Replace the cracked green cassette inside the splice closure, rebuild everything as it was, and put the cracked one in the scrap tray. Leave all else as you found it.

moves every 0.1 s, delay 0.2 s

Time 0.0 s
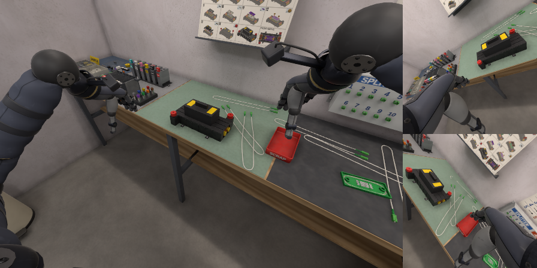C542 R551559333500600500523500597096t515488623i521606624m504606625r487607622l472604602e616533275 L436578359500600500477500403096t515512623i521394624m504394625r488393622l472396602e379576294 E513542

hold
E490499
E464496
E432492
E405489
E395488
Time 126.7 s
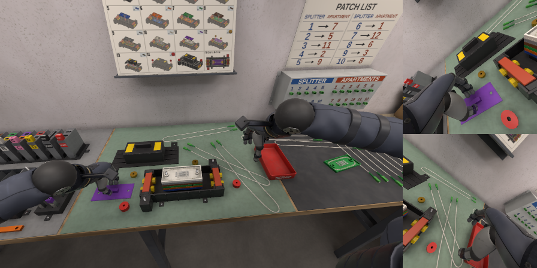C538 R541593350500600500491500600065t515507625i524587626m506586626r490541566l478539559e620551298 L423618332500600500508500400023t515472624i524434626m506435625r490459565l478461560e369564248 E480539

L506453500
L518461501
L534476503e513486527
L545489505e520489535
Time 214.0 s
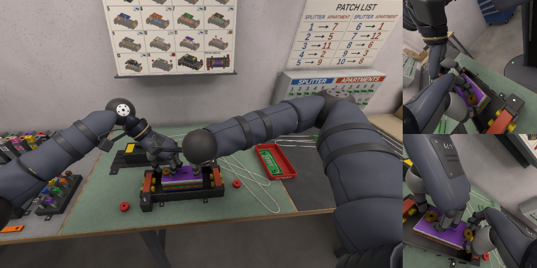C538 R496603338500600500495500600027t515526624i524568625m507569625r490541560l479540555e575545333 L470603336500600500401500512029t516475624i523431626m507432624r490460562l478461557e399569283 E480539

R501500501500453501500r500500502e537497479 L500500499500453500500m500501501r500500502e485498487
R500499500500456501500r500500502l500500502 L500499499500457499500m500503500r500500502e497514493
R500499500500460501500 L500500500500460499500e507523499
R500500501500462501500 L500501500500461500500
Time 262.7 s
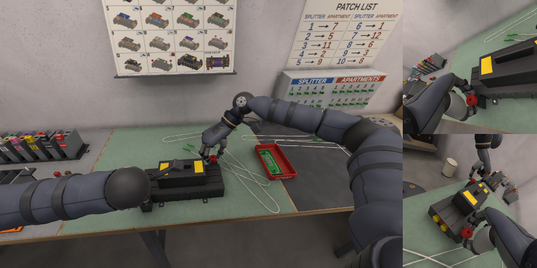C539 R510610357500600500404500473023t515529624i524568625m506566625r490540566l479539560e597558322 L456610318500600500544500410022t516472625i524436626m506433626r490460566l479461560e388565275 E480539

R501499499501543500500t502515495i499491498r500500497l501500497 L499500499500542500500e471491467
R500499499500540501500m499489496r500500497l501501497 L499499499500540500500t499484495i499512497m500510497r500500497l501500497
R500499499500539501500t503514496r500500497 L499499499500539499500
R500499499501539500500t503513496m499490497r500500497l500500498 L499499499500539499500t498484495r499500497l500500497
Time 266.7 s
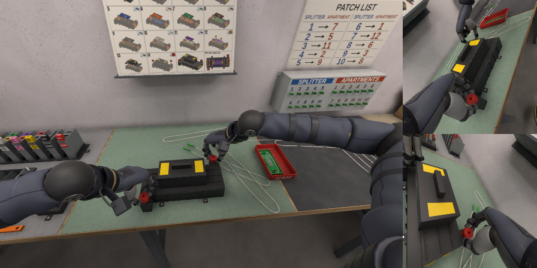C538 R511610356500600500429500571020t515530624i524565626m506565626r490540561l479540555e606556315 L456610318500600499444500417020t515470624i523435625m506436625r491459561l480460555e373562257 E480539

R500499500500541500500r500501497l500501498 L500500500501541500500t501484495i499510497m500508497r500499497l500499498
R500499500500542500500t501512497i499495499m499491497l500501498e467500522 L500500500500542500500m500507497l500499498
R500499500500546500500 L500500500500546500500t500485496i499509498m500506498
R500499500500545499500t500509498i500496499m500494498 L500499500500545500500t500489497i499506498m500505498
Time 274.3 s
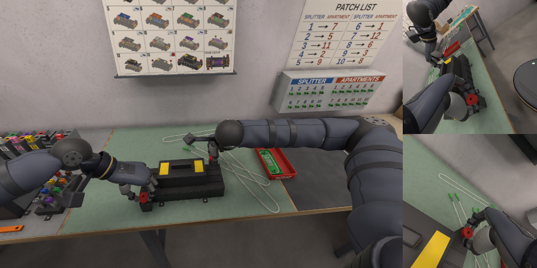C538 R510610357499600500501500600019t515530624i524565625m507564625r490541557l478541552e594558324 L455610318500600500402500481020t516471624i524436625m506436625r491459557l479460552e374563259 E480539

R500499500500512499500t500499500i500501500m500501500r500499501 L501499500500512500500t500501500i500499500m500499500l500501501
Rt501498500i500503500m501503500l500500501 Lt499502500i500498500m500497500
R500499500t501497500i500504500m500504500 L500499499500501500500t499503500i500497500m500496500
Rt501497500i500504500m500504500 L500500500t499503500i500497500m500496500
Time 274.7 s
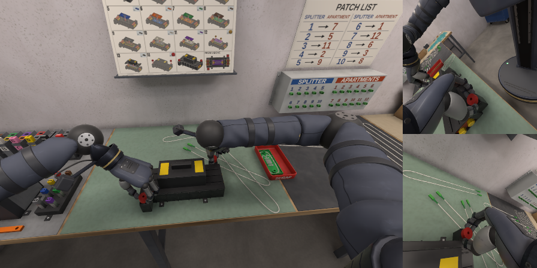C538 R510610356500600500536500593022t514528624i524566625m506565625r490541557l478541552e582559330 L456610318501600500401501517023t517473624i524435625m506435625r491459558l479460552e380565267 E480539

hold
Ri500502500m500502500r500500501l501500501 Lm500498500r500500502l501500502
Rt500499500r500500503 Li500499500r500501504l501501502
R500500500500487500500t500499500r500499504l501498503 L500500499500487501500i500498500m500499500l500500505
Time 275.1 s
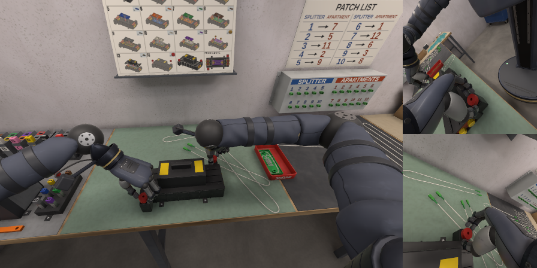C538 R510610357501600500536500593029t515525624i524570625m507569625r490540558l478541552e582559330 L456610318501600500402501517030t516476624i524432625m506431625r491459558l479461553e380565267 E480539

R500500500500466500500i499500500l500499503 L499501499500466501500r500502503l500500504e483491479
R501500499500456501500t500499500 L500500499500456500500r499500502
R502499498500456501500r500500502l500500502 L501498498501456500500r500500502l500500502
R501500499500458500500r500500502e534495478 L501499499501458500500r500500502
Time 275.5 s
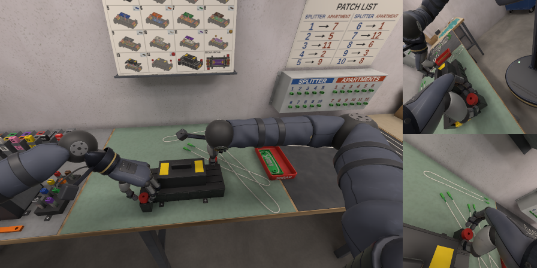C539 R510610357501600500504500600031t515524624i524571625m507570625r490539562l478540555e588558327 L455610318499600500401499485032t516476624i524430625m506430625r491461562l479461558e377563263 E480539

R500500500500459500500r500500502l500500502 L501500499500459499500r500500502e495503490
R500500501500459501500r500500502 L499500501500459499500e500516496
R500500502499460501500l500500502e515493488 L498500505500459499500
R501500502499461501500r500501502l501499502 L500501503499460500500r500499501
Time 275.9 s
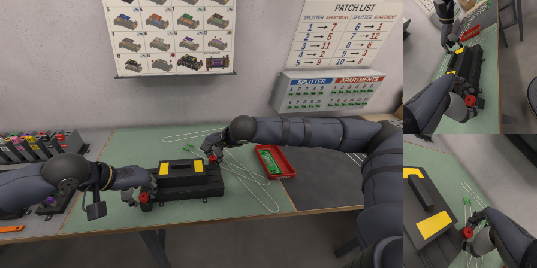C538 R510610357501600500444501583031t515524624i523570625m507570625r490539564l478540557e601557319 L456610317500600501429500430031t516476624i524430625m507430626r490461565l478461559e372561256 E480539

R501500501500462501500 L501500501499461500500
R501500501500462501500 L501499499500461500500
R500500501500461500500 L500500499500461500500
R500500501500459500500t500504500i500496500m500496500 L500501501499459501500t499496500i500504500m500505500
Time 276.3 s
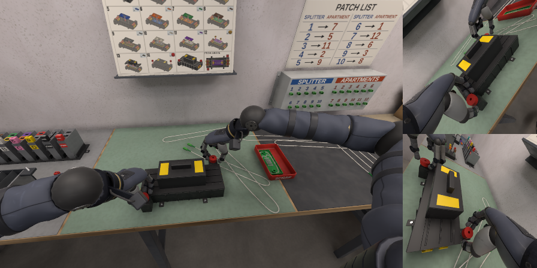C538 R511610357501600500408501538031t515524624i523570625m507570625r490540566l479539560e605555315 L456610318501600500480500402032t516476624i524430625m506430625r490460566l478461559e375566260 E480539

R499500500500454500500 L501501501499454501500e534505538
R499500500500457501500i500496500m500496500 L501500500499458501500t500496500m500505500e534500534
R500500499500474501500t500503500i500501500m500501500 L500500499499475501500t500496500i500504500m500501499
R501499499500499500500t500503500 L500500499499498501500t500499500
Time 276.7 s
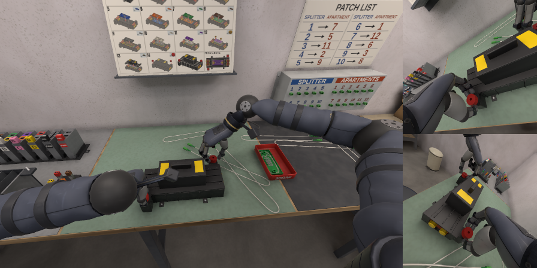C538 R510610357501600500403500475025t515527624i524568625m507567625r490540566l479539560e599558320 L456610318501600501543500410025t515473624i524433625m506433626r490460566l478461559e386569273 E480539

R500499499500526499500t500503500 L500500498500525500500t500501500i500504500m500499500
R500499499501542499500t500503499i500497499m500497499 L499500498500542500500t501494498i499501499m500504499
R500499498501543500500t501509497i499493498m500493498r500500497l500500498 L499500498500544500500t501487496i499504498m500507498r500500497l500500498e468491466
R500499499500540501500t502515495i499490498m499490497 L500500499500541500500t502482495i498507498m500510497l501500497
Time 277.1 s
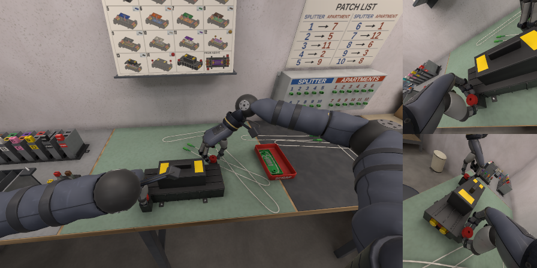C538 R511610357501600500400501496024t515530624i524569625m507569625r490540566l479539560e601558319 L456610318500600500524500403023t515472624i524435625m506434625r490460566l478461559e384567270 E480539

R500500499500539501500t502515495l501500497 L500500500500540500500i499509498r500500497
R500499499500539500500r500500497l501501497 L500499500500539499500t500486496i499508498r500500497l501499497
R500499500500539500500i499491498 L500500500500538499500t499491498i499505499m500506498r500500497e488491482
R500499500500539500500r500500497l500500498 L500500500500539500500l500500498
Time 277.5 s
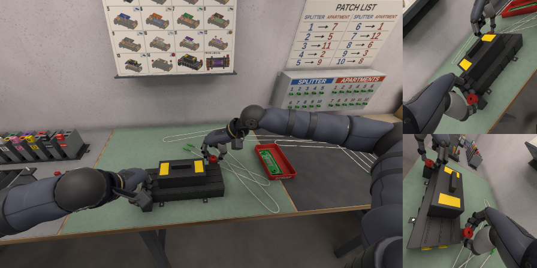C538 R510610356501600500415501553019t514532623i524567625m506566625r490540563l479539557e606556315 L456610318500600500464500407020t516470624i524435625m506435625r490460562l479461556e374564258 E480539

R500499500500540500500t503515496r500500497l500500498 L500500499500540500500t500488496i499505498m500507497r500500497l500500498
R500500500500541500500 L500500500500541499500t500486496i499507498m500508497l500500498
R499499500501542500500r500501497l500501498 L500500500500541499500t500484495m500509497r500499497l500499498
R499499501501542500500 L501500500500542500500t499488496i499506498m500507497l500499498
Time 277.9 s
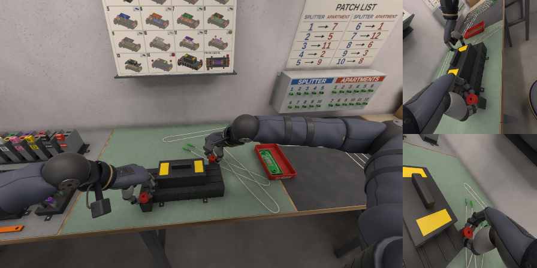C538 R510610356500600499453501588019t515532623i524567625m506565625r491540560l479540554e603556318 L455610318500600500422499437020t515470624i523435625m506435625r491460559l479460554e372561256 E480539

R500500501500545500500 L500500500500546500500t499489497i500505499
R500500501500546500500t502512496i498493498m500495498l500500499e459503522 L500500500500546500500t499493498i500503499m500505498
R500499501500531499500t500504499i499498500m500499500l501500500 L501499500500531500500t500497500i500501500m500502500l500500501
R500499501500510499500t500499500i500501500m500502500r500500501l500500501 L501499500500510500500t500501500i500499500m500499500r500500501
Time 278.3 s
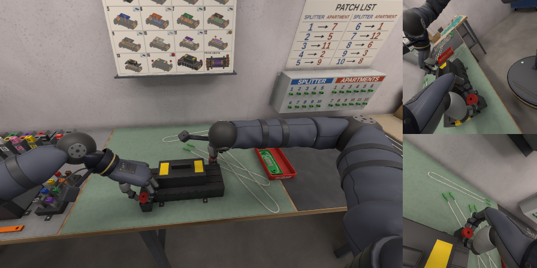C538 R510610356499600500516500599019t515531624i524566625m506564624r491541558l479540553e590559327 L455610318500600500400500497020t516470624i524435625m506435625r491459557l479459551e376564262 E480539

R501500500499483500500t501499500i501503500m500503500l500500501 L500500499501482500500t500502500i500498500m500498500
R501500500499461500500t501498500i501504500m500504500 L500500499501461500500t500503500i500496500m500496500e481493475
R502500499500455500500t500498500i500504500m500504500 L500500498500455500500
R502500499500456500500i500502500m500502500 L501500499500457500500t500502500m500497500
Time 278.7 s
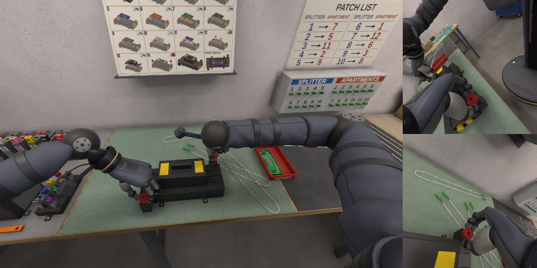C538 R510610356500600500515500599024t515528624i524568625m506567624r491541558l479540553e585559329 L455610318500600500400500495024t516472624i524433625m506433625r491459558l478459552e378565264 E480539

R501501500499458500500 L501500500500459500500t500502500r500501504l501502503
R500501501499458501500t500498500r500500502l500499502e524493481 L501500500500460499500t499502500i500499500l500501504e497507493
R500500501500458501500t500497500m500501500l500499504 L499499503500458499500r500500504l500501504e501515499
R500500502500460501500i499500500m501501501e512493490 L499500504499459500500r500500502
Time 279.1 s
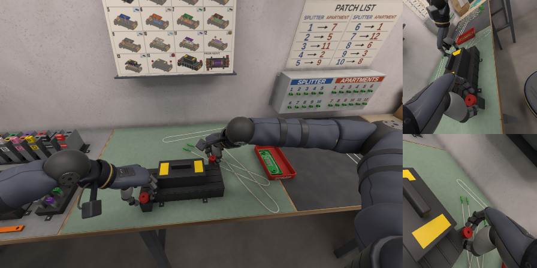C538 R510610357501600500453501588028t515527624i524570625m506569625r491541559l479540553e600558320 L456610317500600500422500437029t516475624i524431625m508432625r491460560l479460554e372561257 E480539

R501501502499462501500r499500502l500500504 L500500502499461500500r499500502
R501499501500462501500l500500502 L501500500500461500500t500501500r499500502l500500502
R500500500500461501500r500500502 L501500499500461501500
R500500501500461501500t501501500i500499500m500498500r500500504l501500502 L500500500500461501500t500499500i500501500m500502500r500500502l501500502
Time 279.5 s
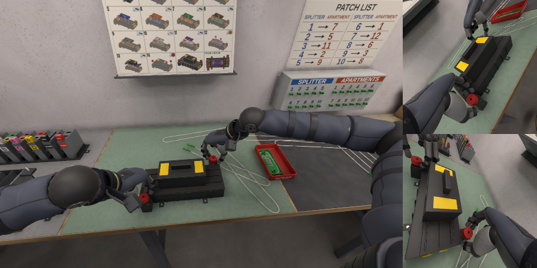C538 R511610357501600500411501546031t514524624i524570625m507570625r490541561l478539558e605555315 L456610317501600500472500404031t515476624i524430625m506430625r490460563l478461557e374566258 E480539

R500500501500457500500t501504500i500495500m500495500 L500501501499457500500t500496500i500504500m500505500r500500502
R500500500500453500500m500495500 L501501500499453500500e536494539
R499499500500464501500t500504500i500495500m500499500 L501500500500464501500t500496500i500504500m500505500e528485531
R500499500500483501500t500503501i500501500 L500499500500483501500t500496500i500504500m500501500
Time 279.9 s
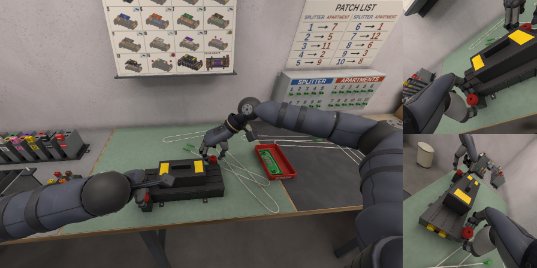C538 R511610357501600500403501476025t515527624i524567625m507567626r490541565l479539560e598558321 L456610317501600500542500409026t515473624i524433625m506433626r490460566l479461559e388568274 E480539

R501500499500510500500t500503501i500501500 L500499498499509501500t500499500i500504500m500499500
R500500498500535499500t500500499i500497499m500498499 L499500498499534501500t500496499i500501500m500503499r500500499
R500499498501544499500t500505498i499494499m500494499r500500499l500500498 L499500498500544500500t501489497i499504498m500508497r500500497l500500498e467489467
R500499499501542500500t501512496i499491498m499491497r500500497 L499499499500543500500t500483494i498507497m500510496
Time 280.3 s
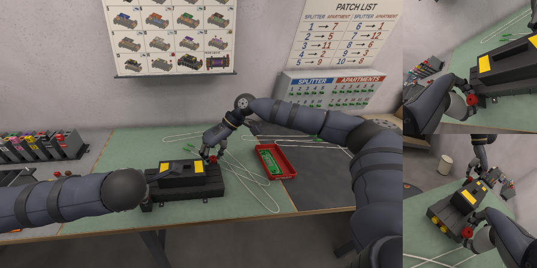C539 R511610357500600499403500477023t515529625i524568626m507568626r490541566l479539560e596559322 L456610317500600500542500409023t516472624i524435626m506433626r490460566l479461559e389566276 E480539

R500499500500540501500t502516495i499490497m499489496l501500497 L499500500500541500500t500484495i499508497r500500497l501500497
R501499501500539501500r500500497 L499499500500539500500i499509497m499510496r500500497
R501499500501538500500t501515495m500490496r500500497l501500497 L499499500500538499500i499509498m499510497l501499498
R500499500501538500500t500514496i498492498 L499499500500539499500t499485495r500500497l500500498e488491482
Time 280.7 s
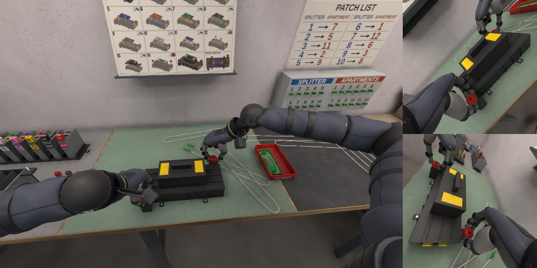C538 R510610356500600499408501539019t516531623i524565625m506566625r490541563l479539558e605556316 L456610317499600500480500402019t517469624i524436625m507435625r490460563l479461557e377562263 E480539

R500499501500539500500i498491498r500500497l500500498 L499499500500539499500i499508498l500500498
R500499501500540500500t500509498i499494499m499492498l500500498 L499499501500539499500r500499497l500500498
R500499501500540500500t500510497i499493498m499492497r500501497l500500498 L499499501500540499500
R501499501500541500500i499494498l500501498 L499499501501541500500t498485495r500499498l500499498
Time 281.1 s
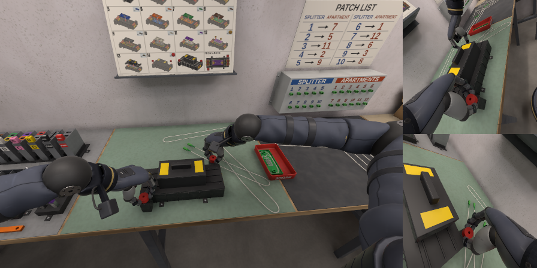C538 R510610356500600500451500587019t516531624i524564625m507566625r490540559l479540554e602557318 L456610317500600500424499435019t517470624i524436625m506435625r490460559l479460554e372559256 E480539

R501499500500543499500r500501498l500501498 L500499501500543500500e512520516
R501499500500547499500t500514496i499493498 L500499501500547500500r500499498l500499498
R501499501500542499500t500508498i499496499m500495498e461502520 L500499501500543499500t499491498i499505499m500506498r500499499l500500499
R501499500500525499500t500501500i500499500m500499500r500500501l500500501 L501499501500526499500t500498500i500501500m500501500r500500501l500500501
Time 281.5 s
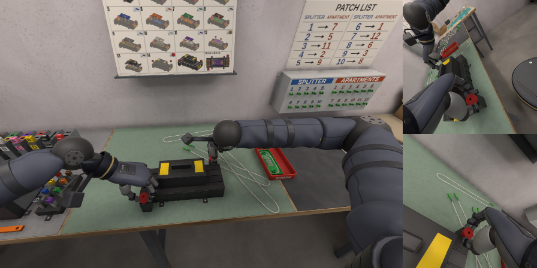C538 R510610356500600500514500599019t516530624i524564625m506565625r490541557l479541552e588559327 L456610317499600500400499494019t516470624i524436625m506435625r490459557l478459552e377565262 E480539

R501499500500510500500t500499500i500502500m500501500 L501499501500510500500t500501500i500498500m500499500
Rt500498500i500503500m500503500 Lt500502500i500497500m500497500
R501500499t500497500i500504500m500504500 Lt499503500i500496500m500496500
Rt500497500i500504500m500504500 Lm500496500
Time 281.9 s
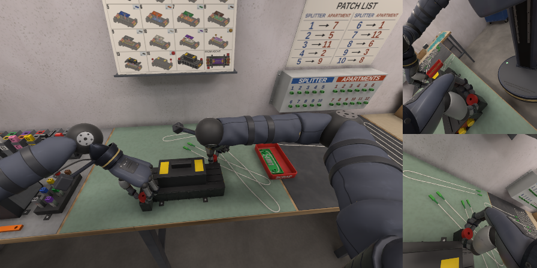C538 R510609357500600500537500593023t516528624i524566625m506567626r490541558l478541553e582558331 L455609318500600501402500517023t517472624i524434625m506434626r490459558l478459553e380566267 E480539

Lt499502500
Rt500498500r500499503l500500502
R500500500500492500500r500499504l500500503 L500500500500492500500i500499500m500499500r500500501l500501501
R500500500500472500500l500500503 L500500499500472500500t499501500r500502503l501502503
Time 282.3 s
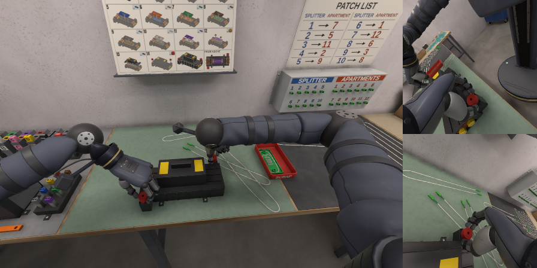C538 R510609356500600500536500593030t516525624i524569625m506571626r491541559l478541553e582558330 L456609318500600500402500518029t516475624i524431625m506430626r490459558l478459553e380566267 E480539

R501500499500457500500t500499500i499501500 L500500498500457500500t499501500r500502503
R502499498500454500500r500500502l500500502e539496477 L500499498500455500500t499502500r500502503l501501503
R501499499501456500500 L501499499500457499500i499499500r500500502
R501500501500457501500r500500502 L501500500500458499500r500500502l500500502
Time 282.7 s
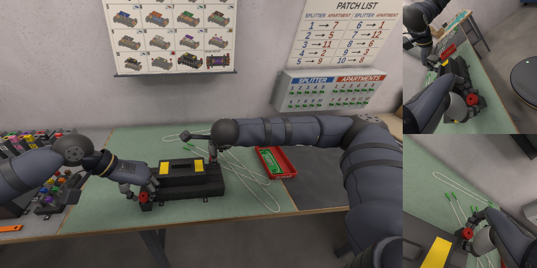C538 R510609356501600499492501600031t515524624i524570625m506571626r491540562l478540556e591558326 L455609318499600500404499472031t516475624i524431625m506429626r491461561l479461556e376565261 E480539

R500500501500458501500r500500503l501499502e524493482 L499500501500458500500r500500502l500500502
R500500502500460501500 L498499504500459500500
R501500502500461501500 L500500502499460500500r500499501
R501500501500462501500 L501500501500461500500r500499501l500500501
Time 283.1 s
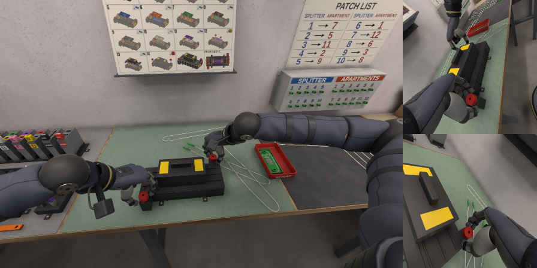C538 R510609357501600500434501575032t515524624i523570625m506571626r491540565l478540558e603555318 L455609317500600500438500421032t515477624i523430625m506430626r491461564l479461558e372561256 E480539

R501499500500462501500 L501499500500461500500
R500499500500461500500 L501500500500461500500r499499501
R499500501500459500500t500504500i500496500m500494500 L500501500499460500500t500496500i500505500m500506499r499500501
R499501501500455500500 L500501500499455500500
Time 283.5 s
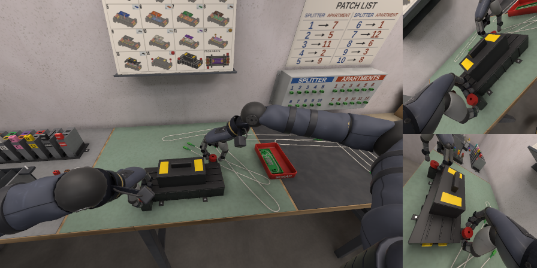C538 R511608357500600500404500527032t515524624i523570625m506571626r491540566l479539559e605555316 L456608318501600500492500400032t515477624i523430625m506429626r491460565l479461559e376564262 E480539

R500501500500456500500t500504500i500496500m500494500 L501500501499455501500t500496500i500505500r500500501e535502536
R500500500500471501500t499504500i500501500m500500499 L501500500500471501500t500496500i501500500m501500500
R501500499500493500500t499504500i500501500 L500500499500493501500i500499500m500499500
R501499498500520499500t500502499i500498499m500497499 L500500498499520501500t500496499i500502499m500502499
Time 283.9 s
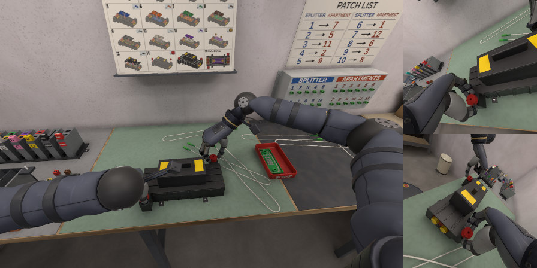C539 R510609357500600500407500464023t515528624i523568625m506565626r491540566l479539559e595559322 L456609317501600501554500416024t515473624i524434625m506434625r490460566l478461559e391566277 E480539

R500499498500540499500t501506498i500494499m500494499r499500498l500500499 L499500498499540501500t500491497i499506498m500505498r500500497l501499498
R500499498501545500500t502511496i499491498m500490497r500500497l500500497 L499500499500545500500t501486496i499509498m500508498e466490465
R500499499501542501500t502514496 L499499499500542500500r500500497l501499497
R500499499500540501500m499490497r500500497 L500499499500540500500t499487496i499509498m500507498r500500497
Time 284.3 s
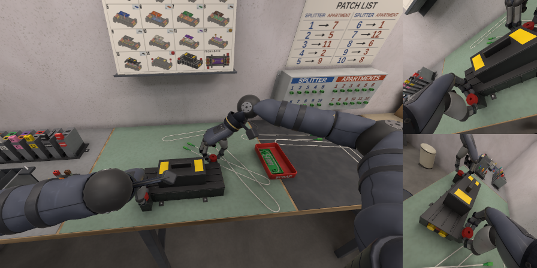C538 R511609357501600500400501500021t515530624i524567625m506566625r490540565l479539559e600558320 L456609317500600500519500402021t516470624i524434625m506435625r490460565l479461558e385565272 E480539

R500499499500539501500r500500497l501501498 L500499500500539499500r500500497l500500498
R500499499501538500500l501501498 L501499499500539499500t496488497r500500497l500500498
R500499499501539500500m500492497r500500497l501501498 L501499499500539499500r500500497l500500498
R500499499500540500500l500500498 L501499499500540499500
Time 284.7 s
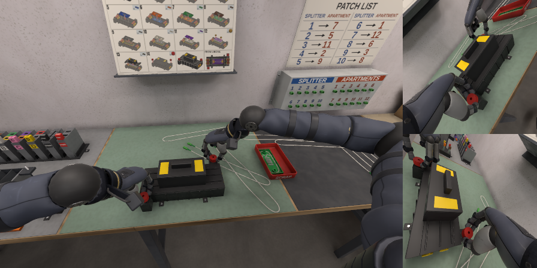C538 R511609357500600499418501557019t515531624i523566625m506564625r490540561l479540556e606556315 L456609318499600500460499408019t520469624i524435625m506436625r490460561l479460555e375562259 E480539

R500499500500541500500r500501497l500500498 L500500500500541499500t497488496r500499497l500499498
R500499500501541500500t501511497l500500498 L500500500500541500500
R500499500501541500500t500508497i500496499m500494497l500501498e469499521 L500499500501541500500t496489496i499506498m500506498l500499498
R500499500500545500500t502509497m500493497r499501498 L501500499500545500500i499507498r500499499
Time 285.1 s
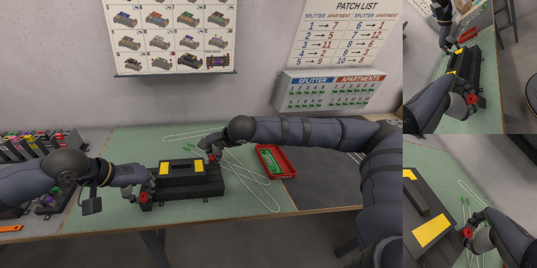C538 R510609356500600500464501593019t515531624i524566625m506564626r491541558l479540553e601557319 L455609318500600500415500447019t518469624i524435625m506436625r490460558l478460553e372561256 E480539

R500499500500548500500t502508498i500497499m500495498 L500500500500548500500i499506498
R500499500500535500500t501504500i499499500m500498500r500501500 L500499501500536499500t497496499i500502500m500502499
R500499500500516499500t501500500i499501500m500501500r501499501l500499501 L500499501500517500500t499501500i500499500m500499500r500501500l500500501
Rt502499500i500503500m500502500 Lt498502500i500497500m500497500
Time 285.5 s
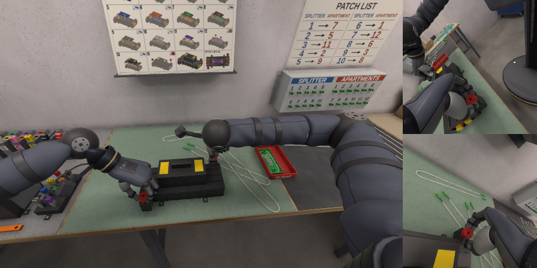C539 R510609356500600500532500595021t512529624i524565625m507564625r490542556l478541551e583559330 L456609318501600500401501513018t521469624i524436625m505437625r490459557l478459552e380565266 E480539

Rt502498500i500504500m500503500 Lt497504500i500496500m500496500
Rt501497500i500504500m500504500 L500500500500501500500t497504500i500496500m500496500
Ri500502500 Li500497500m500497500
Ri500499500m500503500
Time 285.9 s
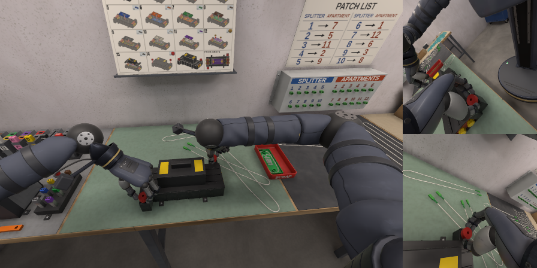C538 R510609357500600500536500593025t514527624i524568625m507567626r491541558l478540552e582559331 L456609318500600500401500517025t520473624i524433625m505433625r490460557l478459552e380565267 E480539

R500500500t501498500i500499500r499499502l501499502 L500500500t498501500i500499500m500499500r500500503l501501502
Ri500500501r499501505l501498503 Lt497502500m501499500r500501504l501502503
Rr499500505l500499505 Ll500501502
Ri500501500r500499504 Lr500499504l500500502
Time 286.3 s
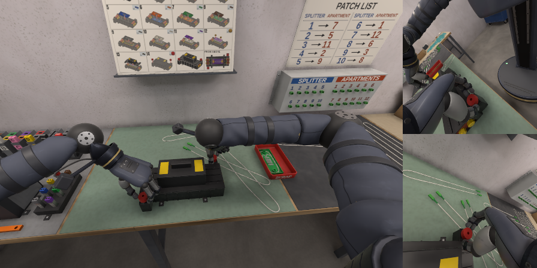C538 R510609357501600500536500593030t514525624i524569625m507570626r491540559l479540553e582559330 L456609318501600500402501518029t518475624i524430625m505431625r490460559l478460553e380565267 E480539

Rr500499503l500500503 Lt499501500r500499504l500500502
R500499500r500500502 L500499500
R500487500r500500502l501500502 L500490500l500500502
R501472499t500497500i500503500m500503499r500501502 L500479500t499504500i500496500m500496500r500500502
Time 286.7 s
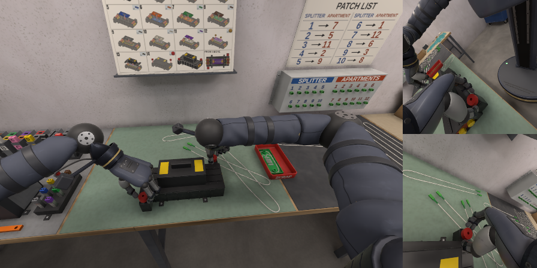C538 R510609357501600500536500593031t515524624i524570625m507570626r490540564l478539558e582559330 L456609318500600500402500518031t516476624i524430625m506430625r490460564l478461557e380565267 E480539

R508463497500499501500t500490500i500509500m500509499e509481497 L497470501500498500500t499509500i500490500m500490500l500500502
R518460494500497500500m500509500e520470490 L493465503500495500500i500491500
R534463489500494500500e538474479 L481467509500487500500
R548469485500492500500e551486467 L468472515500479500500l501500501
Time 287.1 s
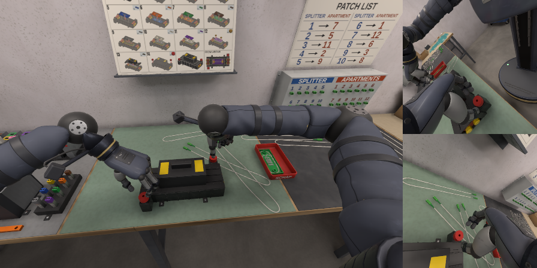C538 R514595355500600500534500594045t514517624i524577625m507578625r490540566l479539560e586550328 L454597319501600500401501514046t515483624i524422625m506422625r490460566l478461559e380560267 E480539

R545477486499493500500 L462475519500474500500
R534484490499494500500 L461479520500473501500
R518491495 L466485518500478500500
R505497499 L475490513500484500500
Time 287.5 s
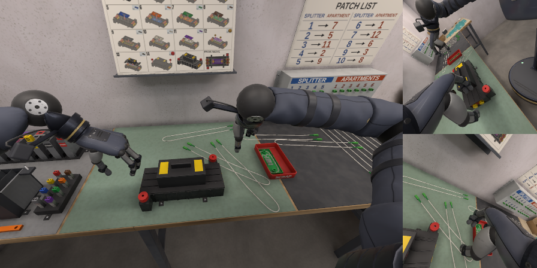C538 R530584350500600500525500597050t514514624i524579625m507580625r490540566l479539560e602546318 L441587325500600500401500483050t515485624i524421625m506420625r490460566l479461559e375555261 E480539

R500500501 L486495507500491500500
hold
L501499500
hold
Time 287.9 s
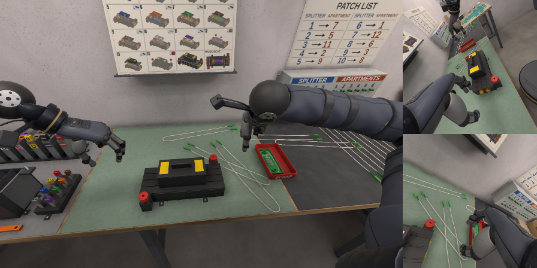C538 R533583349500600500523500597050t514514624i524579625m507580625r490540566l479539560e607547313 L432583330501600500407501463050t515485624i524421625m506420625r490460566l479461560e372553256 E480539

hold
hold
hold
hold
hold
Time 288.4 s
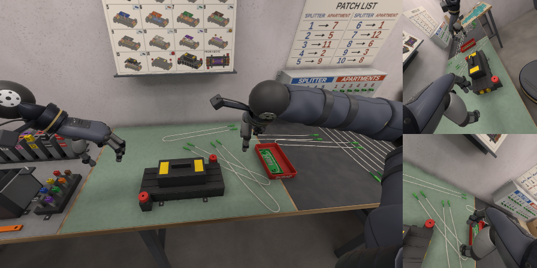C538 R533583349500600500523500597050t514514624i524579625m507580625r490540566l479539560e607547313 L432583330501600500407501464050t515485624i524421625m506420625r490460566l479461560e372553256 E480539

hold
hold
hold
hold
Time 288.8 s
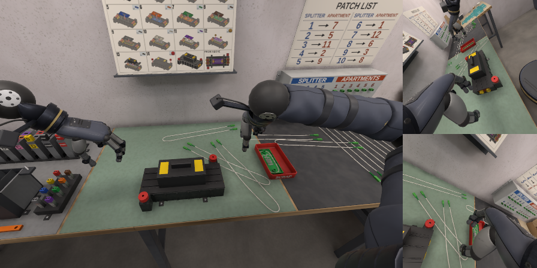C538 R533583350500600500523500597050t514514624i524579625m507580625r490540566l479539560e607547313 L432583330501600500407501464050t515485624i524421625m506420625r490460566l479461560e372553256 E480539

hold
hold
hold
hold
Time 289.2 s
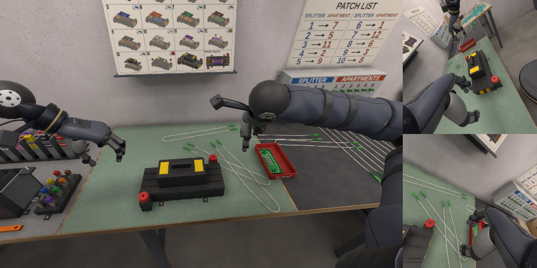C538 R533583350500600500523500597050t514514624i524579625m507580625r490540566l479539560e607547313 L432583330501600500407501464050t515485624i524421625m506420625r490460566l479461560e372553256 E480539

done
